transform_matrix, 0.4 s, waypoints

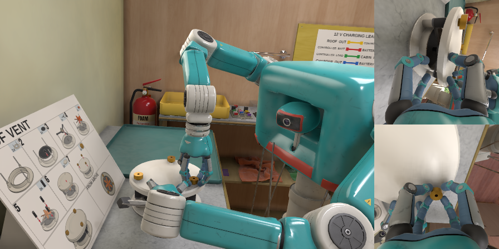R 426 41 101, -1 0 -100, -53 85 0, 26, tips 0 -19 122, 21 0 122, 0 20 123, -20 0 123. L 505 72 69, -25 -87 -43, 58 -49 65, 50, tips 0 37 123, 27 0 122, 0 -27 122, -40 0 123. Base. Camera 666 677 454, -30 -91 -29, -95 30 6
right matrix: -0.848 -0.530 -0.005 0.426 -0.530 0.848 0.002 0.041 0.003 0.005 -1.000 0.101; gripper: 0.026; thumb: 0.000 -0.019 0.122; index: 0.021 0.000 0.122; middle: 0.000 0.020 0.123; ring: -0.020 0.000 0.123
left matrix: 0.772 0.584 -0.251 0.505 0.088 -0.489 -0.868 0.072 -0.630 0.648 -0.429 0.069; gripper: 0.050; thumb: 0.000 0.037 0.123; index: 0.027 0.000 0.122; middle: 0.000 -0.027 0.122; ring: -0.040 0.000 0.123
base: 0.000 0.000 0.000

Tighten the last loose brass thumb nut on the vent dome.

right matrix: -0.110 -0.994 -0.004 0.428 -0.994 0.110 0.001 0.041 -0.001 0.004 -1.000 0.100; gripper: 0.037; thumb: 0.000 -0.027 0.124; index: 0.023 0.000 0.123; middle: 0.000 0.023 0.123; ring: -0.023 0.000 0.124
left matrix: 0.769 0.586 -0.255 0.504 0.099 -0.504 -0.858 0.073 -0.631 0.634 -0.446 0.060; gripper: 0.034; thumb: 0.000 0.030 0.122; ring: -0.031 0.000 0.122
